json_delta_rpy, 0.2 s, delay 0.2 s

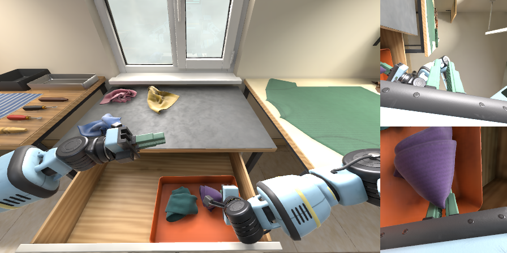R 435 -139 39, 57 0 -82, 82 -1 57, 8. L 484 84 337, 23 -97 3, -23 -3 97, 13. Base. Head 0 43. Camera 241 0 610, 73 0 -68, 0 -100 0

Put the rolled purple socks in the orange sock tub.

{"right": {"position": {"x": -0.2, "y": 0.0, "z": -0.7}, "grip": 0.05}}
